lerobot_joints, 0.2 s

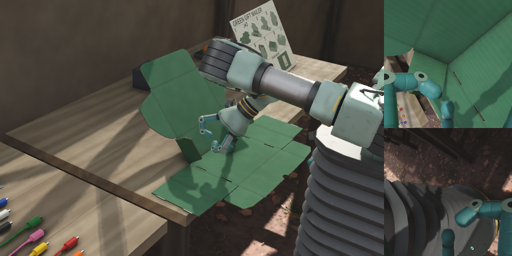R joints 53 71 -114 124 -120 7 -27, 266 -188 682, 17 73 -67, -15 -65 -75, 84, tips 0 -111 126, 17 9 108, -17 10 108. L joints 99 6 -121 108 -152 108 -35, 521 76 838, 53 37 -76, -15 -84 -51, 83, tips 0 111 126, 16 -9 108, -16 -10 108. Torso joints 298. Base. Camera -68 1107 1539, 46 -75 -48, -84 -55 5
{"right_j1.pos": 52.8, "right_j2.pos": 71.2, "right_j3.pos": -114.0, "right_j4.pos": 123.6, "right_j5.pos": -120.2, "right_j6.pos": 6.5, "right_j7.pos": -27.4, "right_grip.pos": 59, "right_thumb_x.pos": 0.0, "right_thumb_y.pos": -111.4, "right_thumb_z.pos": 126.1, "right_index_x.pos": 16.8, "right_index_y.pos": 9.5, "right_index_z.pos": 107.9, "right_middle_x.pos": -16.6, "right_middle_y.pos": 9.8, "right_middle_z.pos": 108.2, "left_j1.pos": 99.0, "left_j2.pos": 5.8, "left_j3.pos": -121.2, "left_j4.pos": 107.6, "left_j5.pos": -152.3, "left_j6.pos": 108.3, "left_j7.pos": -35.3, "left_grip.pos": 58, "left_thumb_x.pos": 0.0, "left_thumb_y.pos": 110.9, "left_thumb_z.pos": 126.3, "left_index_x.pos": 16.3, "left_index_y.pos": -9.5, "left_index_z.pos": 108.1, "left_middle_x.pos": -16.2, "left_middle_y.pos": -9.7, "left_middle_z.pos": 108.3, "t1.pos": 297.5, "forward.pos": 0.0, "left.pos": 0.0, "turn_left.pos": 0.0}

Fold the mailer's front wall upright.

{"right_j1.pos": 38.0, "right_j2.pos": 67.6, "right_j3.pos": -96.8, "right_j4.pos": 121.0, "right_j5.pos": -127.8, "right_j6.pos": 8.9, "right_j7.pos": -20.6, "right_grip.pos": 59, "right_thumb_x.pos": 0.0, "right_thumb_y.pos": -112.2, "right_thumb_z.pos": 125.7, "right_index_x.pos": 16.7, "right_index_y.pos": 9.5, "right_index_z.pos": 108.0, "right_middle_x.pos": -16.1, "right_middle_y.pos": 10.0, "right_middle_z.pos": 108.1, "left_j1.pos": 98.5, "left_j2.pos": 2.6, "left_j3.pos": -124.0, "left_j4.pos": 105.3, "left_j5.pos": -152.4, "left_j6.pos": 110.3, "left_j7.pos": -36.0, "left_grip.pos": 57, "left_thumb_x.pos": 0.0, "left_thumb_y.pos": 109.2, "left_thumb_z.pos": 126.9, "left_index_x.pos": 16.4, "left_index_y.pos": -9.7, "left_index_z.pos": 108.3, "left_middle_x.pos": -16.6, "left_middle_y.pos": -9.4, "left_middle_z.pos": 108.2, "t1.pos": 297.1, "forward.pos": 0.0, "left.pos": 0.0, "turn_left.pos": 0.0}
